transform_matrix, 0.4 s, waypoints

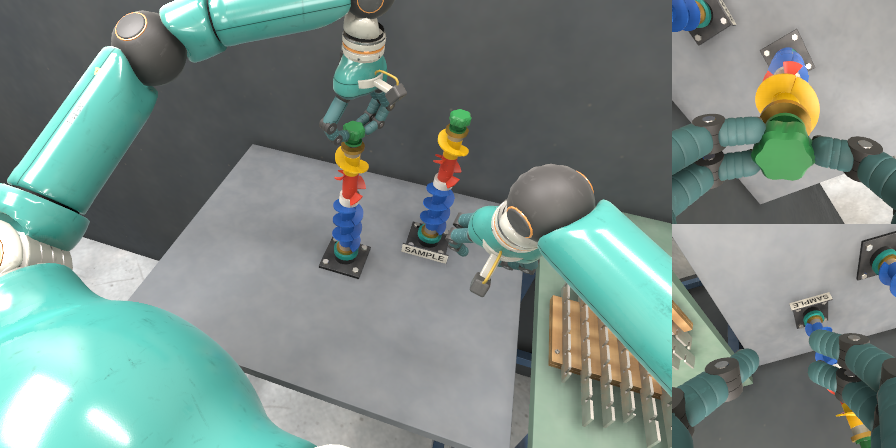R 485 -220 280, 46 20 -87, -10 98 17, 33, tips 0 -25 145, 12 25 147, -12 24 146. L 564 46 322, 4 4 -100, -95 30 -2, 26, tips 0 23 129, 12 -19 130, -12 -21 130. Base. Camera 17 -261 763, 59 36 -72, 55 -84 3
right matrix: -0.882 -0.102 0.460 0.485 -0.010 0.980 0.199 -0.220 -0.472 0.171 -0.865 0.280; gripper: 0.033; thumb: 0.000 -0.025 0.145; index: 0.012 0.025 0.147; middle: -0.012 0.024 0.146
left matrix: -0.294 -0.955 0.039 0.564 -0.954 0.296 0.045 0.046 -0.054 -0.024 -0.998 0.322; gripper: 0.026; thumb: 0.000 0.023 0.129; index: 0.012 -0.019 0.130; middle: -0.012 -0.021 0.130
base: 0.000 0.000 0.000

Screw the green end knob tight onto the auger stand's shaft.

right matrix: -0.882 -0.102 0.460 0.486 -0.010 0.980 0.199 -0.220 -0.471 0.171 -0.865 0.280; middle: -0.012 0.023 0.147
left matrix: -0.924 -0.379 0.045 0.566 -0.379 0.925 -0.003 0.048 -0.041 -0.020 -0.999 0.317; gripper: 0.011; thumb: 0.000 0.013 0.125; index: 0.012 -0.012 0.128; middle: -0.012 -0.012 0.127
